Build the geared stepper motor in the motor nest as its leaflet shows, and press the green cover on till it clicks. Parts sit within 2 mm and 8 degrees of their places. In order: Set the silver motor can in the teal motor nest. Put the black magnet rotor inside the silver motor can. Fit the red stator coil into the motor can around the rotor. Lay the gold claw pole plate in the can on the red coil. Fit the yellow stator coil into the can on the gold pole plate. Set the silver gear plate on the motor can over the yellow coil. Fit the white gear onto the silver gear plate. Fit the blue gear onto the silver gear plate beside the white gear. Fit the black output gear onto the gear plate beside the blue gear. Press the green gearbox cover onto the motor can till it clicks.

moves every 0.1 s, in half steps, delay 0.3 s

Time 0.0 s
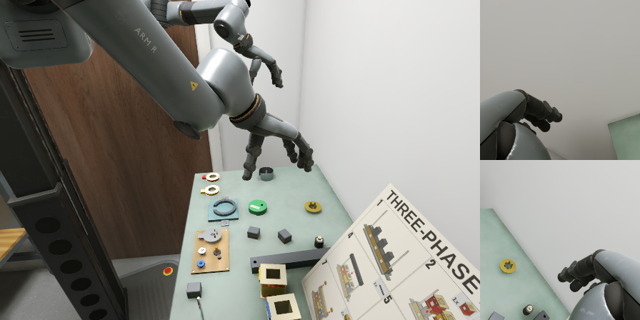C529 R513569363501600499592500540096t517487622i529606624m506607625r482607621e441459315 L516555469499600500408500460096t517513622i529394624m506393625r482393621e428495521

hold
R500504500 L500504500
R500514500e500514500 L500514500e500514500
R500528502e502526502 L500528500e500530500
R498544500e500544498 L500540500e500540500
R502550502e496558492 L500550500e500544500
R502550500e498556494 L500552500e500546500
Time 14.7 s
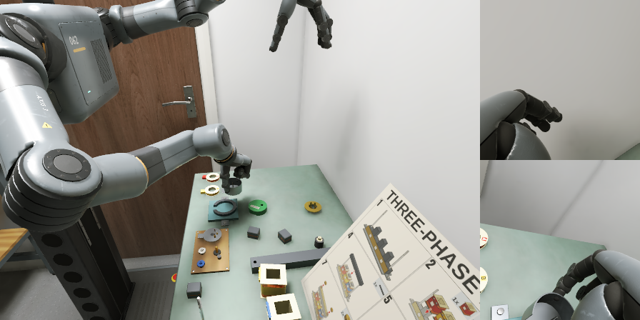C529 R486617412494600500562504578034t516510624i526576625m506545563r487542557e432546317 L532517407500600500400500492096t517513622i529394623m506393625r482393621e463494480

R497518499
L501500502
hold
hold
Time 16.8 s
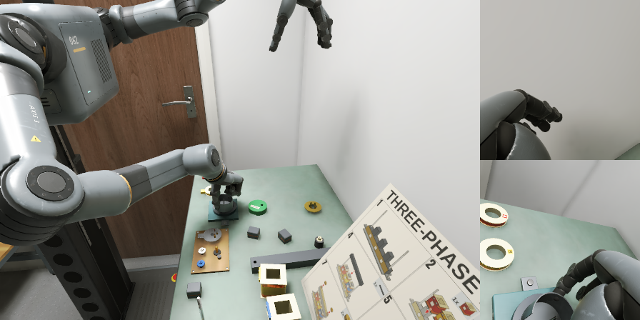C529 R482627410492600499564506577034t517510623i526576625m506545563r486543557e428551317 L532517407500600500400500492096t517513622i529394623m506393625r482393621e463494480

R496508501
hold
hold
R500500500
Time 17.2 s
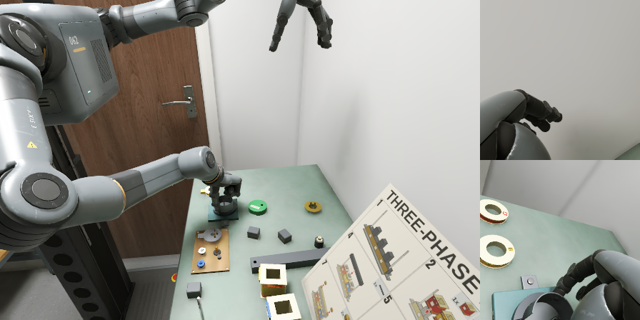C529 R481628410497600499564502577034t517510623i526576625m506545563r486543557e425553318 L532517407500600500400500492096t517513622i529394623m506393625r482393621e463494480

hold
Rt501506500i500494499
Rt500501500i500499500
Rt500499500i500501500
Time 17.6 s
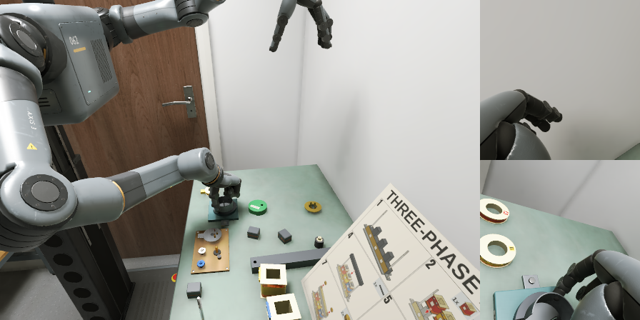C529 R481629410497600500564502577034t517510623i526576625m506545563r486543557e425553318 L532517407500600500400500492096t517513622i529394623m506393625r482393621e463494480

Rt500498500i500501500
Rt500498500i500502500
Rt500498500i500503500
Rt500494500i501509500m500499504r500499503
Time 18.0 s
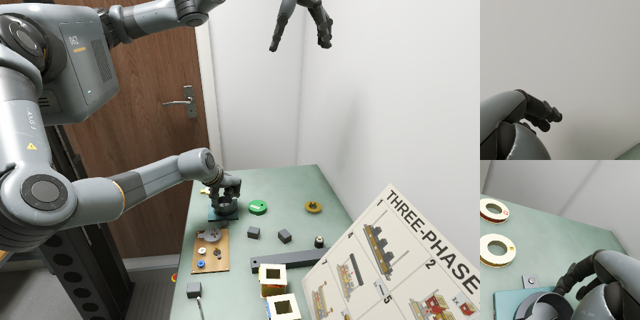C529 R481629410497600500564502577038t517508623i526579625m506545563r486543557e425553318 L532517407500600500400500492096t517513622i529394623m506393625r482393621e463494480

Rt500496500m500500506r500499505
Rt500498500m500500506r500499505
Rt500501500i500502500m500500506r500499505
R500490500m500500505r500499505
R500470500m500499505r500499504
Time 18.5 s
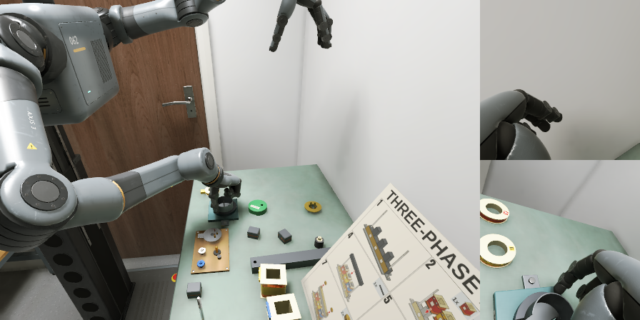C529 R481629410497600499564502577046t517503623i527587625m506545568r487542561e425553318 L532517407500600500400500492096t517513622i529394623m506393625r482393621e463494480

R500456500
R500456500e512476487
R500468500
R500486500
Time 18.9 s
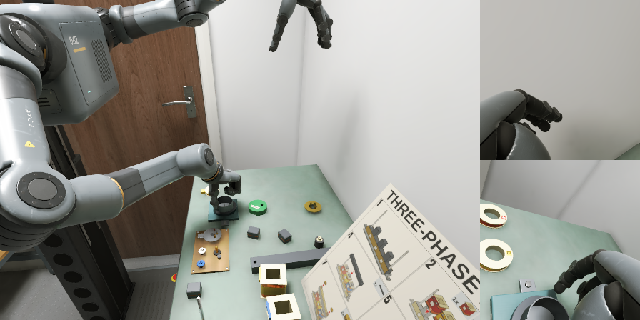C529 R481622410498600500564502577045t517504623i527588625m506544575r487541566e426550316 L532517407500600500400500492096t517513622i529394623m506393625r482393621e463494480

R500496500
hold
hold
R500500500i500501500
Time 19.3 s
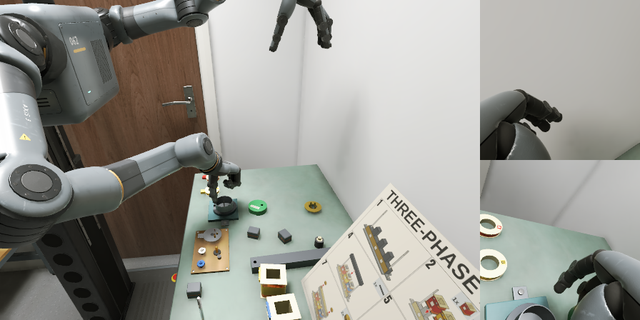C529 R481619410497600499564502577045t517504623i527588625m506544575r487541566e427548315 L532517407500600500400500492096t517513622i529394623m506393625r482393621e463494480

Rt500496501i500505501
Rt500490500i501511500
Rt500486499i501514499
Rt500487498i501512498
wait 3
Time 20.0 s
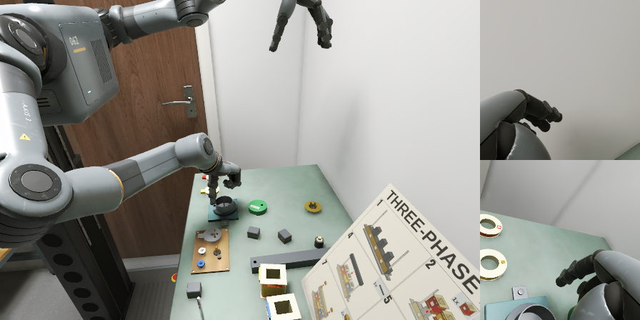C529 R482619410497600499564502577067t516490623i529603624m506544575r487541566e427548315 L532517407500600500400500492096t517513622i529394623m506393625r482393621e463494480

hold
R509496495500504500500t500504501i499495501
R519494489500508500500t500510502i499490502
R529496481500510500500t500511502i499488501
R540498475499514498500t500512499i499488497
R549498470499516498500t500511494i499490494
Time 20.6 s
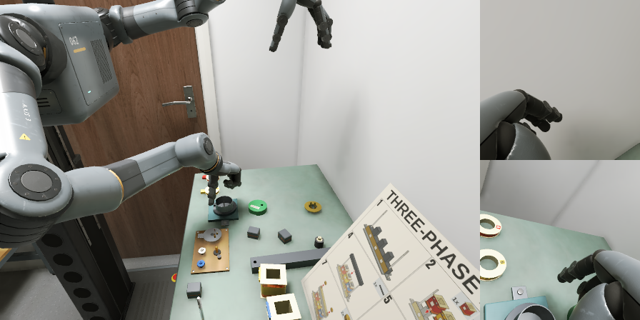C529 R483618410497600500566502575067t517490623i529602625m506544575r487541566e427547315 L532517407500600500400500492096t517513622i529394623m506393625r482393621e463494480

R552500467500518500500t500510490i499489488
R556498466500520500500t500512486i499489487
R554500466499520498500t500511489i499490490
R556500466499520498500t500511493i499490495
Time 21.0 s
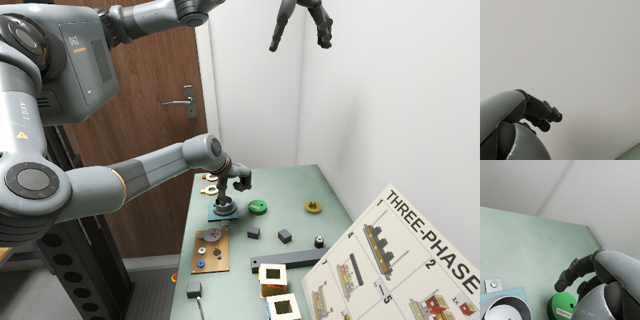C529 R492618404498600500574502568043t517506621i527586621m506544575r487541566e428547314 L532517407500600500400500492096t517513622i529394623m506393625r482393621e463494480

R556500466499518498500t500509498i499491499
R557498468499518498500t500505499i499495500
R556500466499520498500i500497500
R556500466499520498500i500499500e516498509
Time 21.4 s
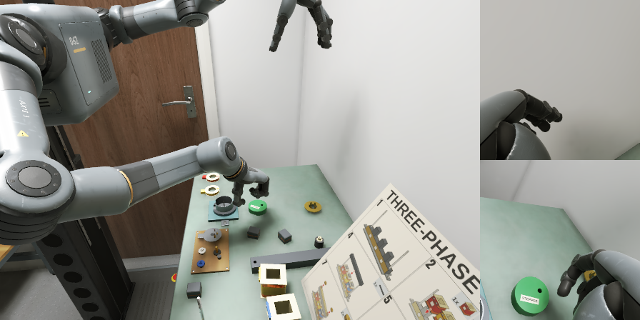C529 R504618396498600500583502556022t517519608i526572609m506544575r487541566e429547315 L532517407500600500400500492096t517513622i529394623m506393625r482393621e463494480

R556498466499520498500t500501500
R556498466500520500500t500499500i500499500
R554500466500520500500t501502499i500496498m500500498r500500499
R556500466499520498500t500502500i500501500m500501500r500500501
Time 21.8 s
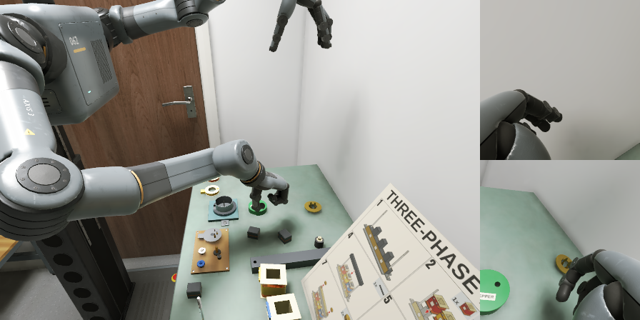C529 R517618388499600500590501543016t517523607i526568609m506544575r487541566e433547318 L532517407500600500400500492096t517513622i529394623m506393625r482393621e463494480

R556500466499518498500i500501500m500500501
R556500466499518498500i500502501m500500501
R557504468499520498500
R553510469497520499500
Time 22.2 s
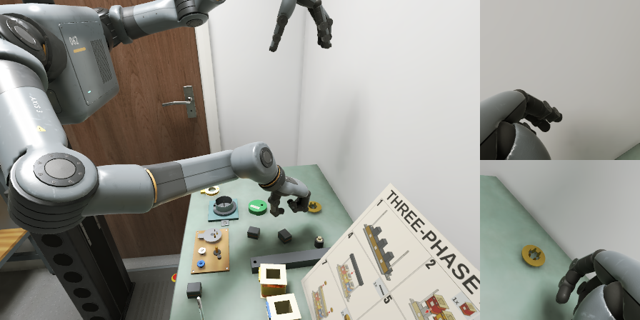C529 R529618381499600500596501529014t517525607i526566608m506544574r487541566e436548321 L532517407500600500400500492096t517513622i529394623m506393625r482393621e463494480

R549516470497518499500
R536524477499516498500
R523530486499514498500
R511528494499508498500
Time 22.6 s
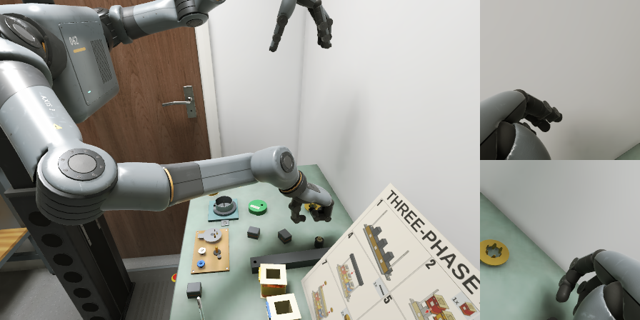C529 R541619373499600499599501515014t517525607i526567609m506544575r487541567e441549327 L532517407500600500400500492096t517513622i529394623m506393625r482393621e463494480

R504524499
R500514500
hold
hold
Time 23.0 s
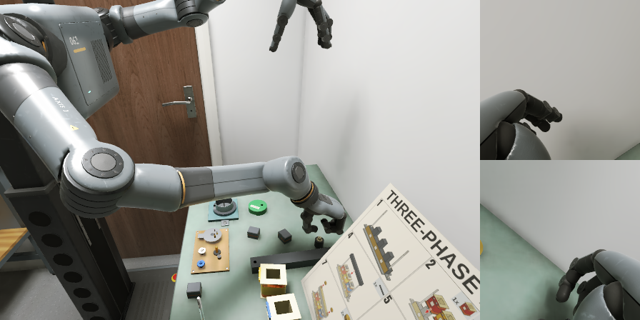C529 R546625370500600500600500506014t517525607i526567609m506544575r487541567e443552332 L532517407500600500400500492096t517513622i529394623m506393625r482393621e463494480

hold
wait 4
R497514499503500501500
R495530498
R496534499
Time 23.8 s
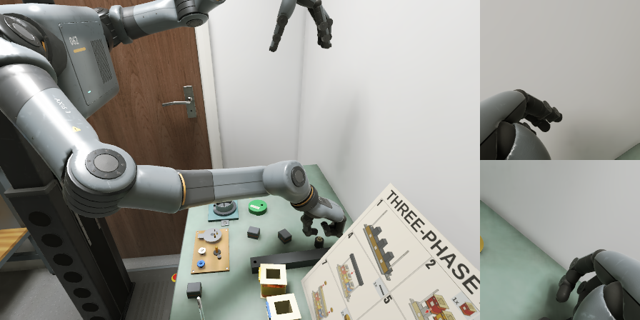C529 R545627370500600499600500506014t517525607i526567609m506544575r487541567e443552332 L532517407500600500400500492096t517513622i529394623m506393625r482393621e463494480

R500528500
R500516500
hold
hold
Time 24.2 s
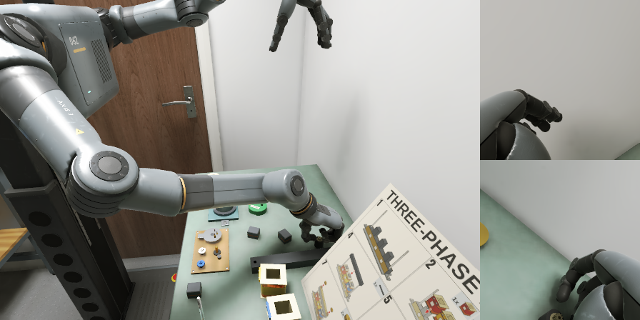C529 R545633370500600500600500506014t517525607i526567609m506544575r487541567e442555335 L532517407500600500400500492096t517513622i529394623m506393625r482393621e463494480

Rt500503500i500497500
Rt500505500i499495500
hold
Ri499495500
Rt500497500i500499500
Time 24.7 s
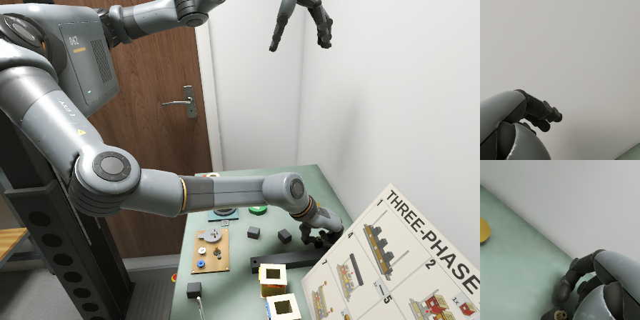C529 R545634370500600500600500506009t517529608i525564609m506544575r487541567e442555335 L532517407500600500400500492096t517513622i529394623m506393625r482393621e463494480

Rt501500499i500498498m500500499r500500499
R500498500t501502499i500497498m500500497r500500497
R498478501501498502500t501504499i500496499e502484482
R492454503500492500500i500496499m500500497r500500497e501474466
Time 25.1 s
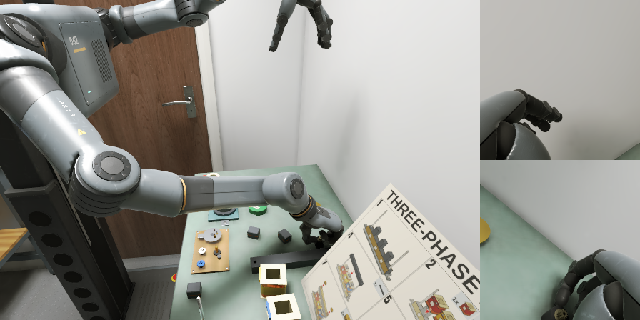C529 R545634370500600500600500506009t517528608i525562609m506544575r487541567e442555335 L532517407500600500400500492096t517513622i529394623m506393625r482393621e463494480

R474440516500480500500t500504498i499495498m500500497r500500497
R449438530500470500500i500496498m500500497r500500497
R430452541500464500500t501503499i500497499m500500497r500500497
R418468550501464502500t501504499i500496498m500500497r500500497
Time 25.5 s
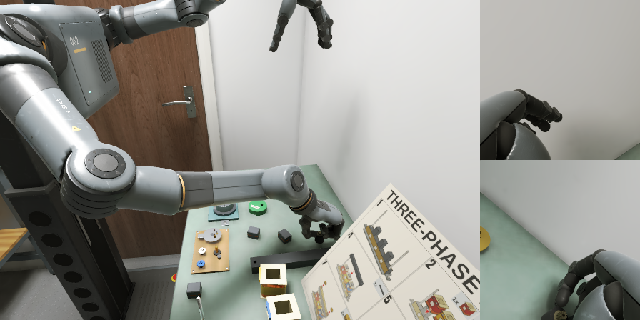C529 R541623373500600500599500517008t517528608i525561609m506544570r487541562e442550329 L532517407500600500400500492096t517513622i529394623m506393625r482393621e463494480

R413482554501464502500i500495498m500500497r500501498
R413490555500462500500t501505498m500500497r500501498
R413496555500462500500t501506498i500494497m500500497r500501498
R410498557501462502500m500501498r500501498
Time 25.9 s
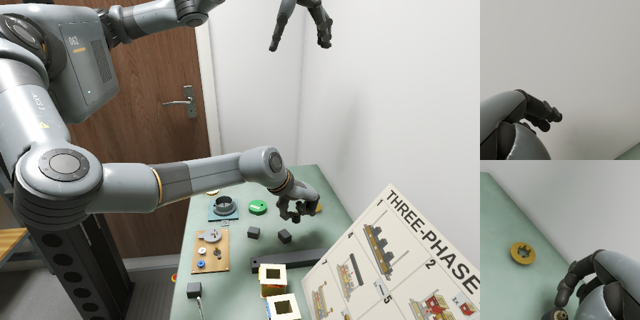C529 R526617382500600500592500540008t517529608i525561609m506544567r487541559e435545318 L531517407500600500400500492096t517513622i529394623m506393625r482393621e463494480

R411500554501462502500m500501498
R411500554501462502500r500501499e494486487
R411500554500464500500e497486491
R415500555502464499500e498492494
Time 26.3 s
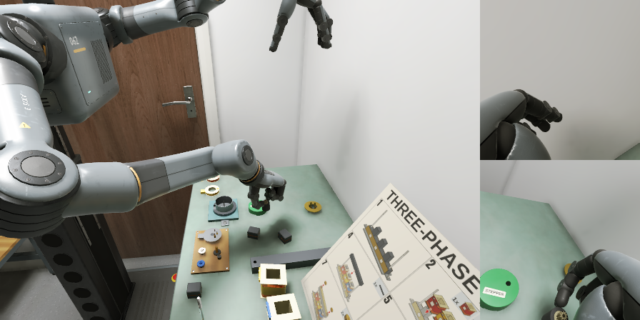C529 R507617394500600500577500564008t517529608i525561609m506545564r486542557e431543314 L532517407500600500400500492096t517513622i529394623m506393625r482393621e463494480

R418502552501464502500t502505498i500495498
R425506547501468502500t502506498i500494497
R452516532500478500500t502505498i500495498
R474526516500486500500i500496498
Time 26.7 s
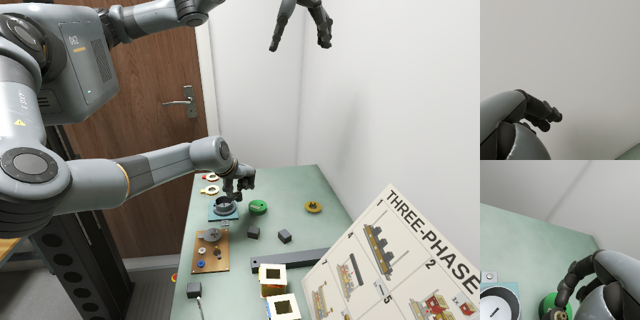C529 R488617406500600500556500583008t517529608i525561609m506545563r486543557e431542313 L532517407500600500400500492096t517513622i529394623m506393625r482393621e463494480

R491518505t501503499i500497499m500500501r500499501
R498506501m500499502r500499502
Ri500497498m500499503
R500500500r500499502
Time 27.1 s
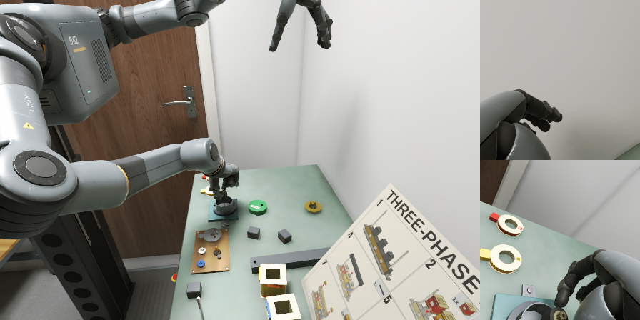C529 R481621411501600500546500589008t517528608i525561609m506545564r486543557e431544314 L532517407500600500400500492096t517513622i529394623m506393625r482393621e463494480

hold
R501504502499500504500
R498508501496500508500
R498510501
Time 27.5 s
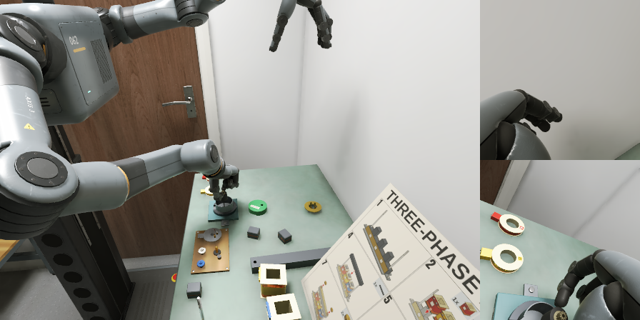C529 R481621411500600500546500589008t517528608i525561609m506544566r487541559e431544314 L531517407500600500400500492096t517513622i529394623m506393625r482393621e463494480

R498510501
R498512501
R500512500
R500510500
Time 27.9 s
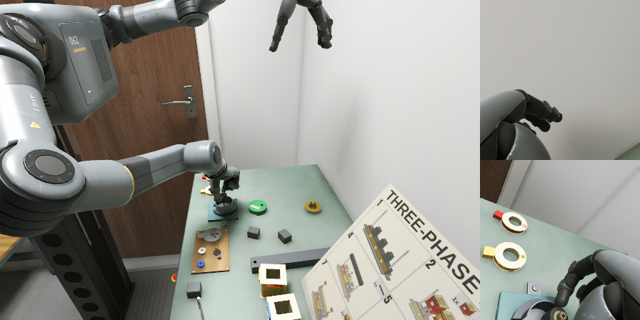C529 R481623411497600498546503589008t517528608i525561609m506544566r487541559e432544315 L532517407500600500400500492096t517513622i529394623m506393625r482393621e463494480

R500510500
R500512500
R500512500
R500510500
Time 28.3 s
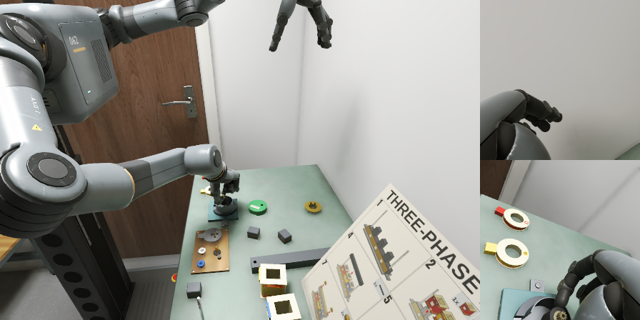C529 R481626411497600498546503589008t517528608i525561609m506544566r487541559e432545316 L532517407500600500400500492096t517513622i529394623m506393625r482393621e463494480

R498506501
hold
R500500500
hold
